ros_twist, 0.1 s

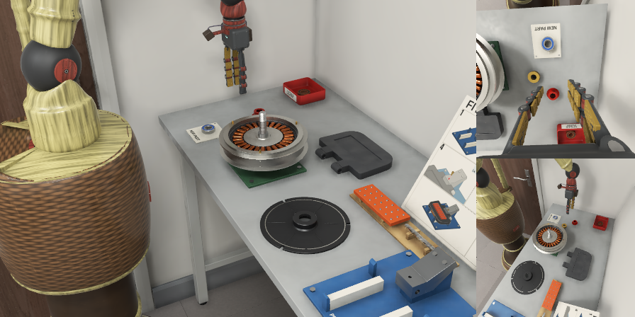R 512 311 128, 0 0 -100, -19 98 0, 56. Base. Camera 192 -1284 874, 16 83 -53, 97 -22 -5

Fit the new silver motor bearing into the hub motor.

twist: {linear: {x: -0.215, y: -0.099, z: -0.010}, angular: {x: 0.00, y: 0.00, z: 0.00}}
gripper: {position: 0.056}
cmd_vel: {linear: {x: 0.000, y: 0.000}, angular: {z: 0.00}}
